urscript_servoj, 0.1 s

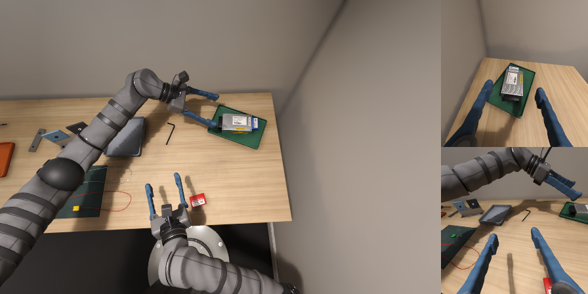R joints 8 25 -63 141 134 84 17, 384 31 914, 79 45 -43, 49 -87 -1, 77. L joints 56 7 -44 55 -113 78 -87, 672 -90 915, 6 -85 -53, -100 -7 -1, 99. Camera 294 -156 1550, 35 3 -94, 12 -99 1
servoj([0.1428, 0.4340, -1.1016, 2.4637, 2.3324, 1.4713, 0.3003]) # right
rq_move(96) # right
servoj([0.9755, 0.1286, -0.7657, 0.9547, -1.9648, 1.3662, -1.5202]) # left
rq_move(50) # left

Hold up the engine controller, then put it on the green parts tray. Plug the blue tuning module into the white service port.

halt
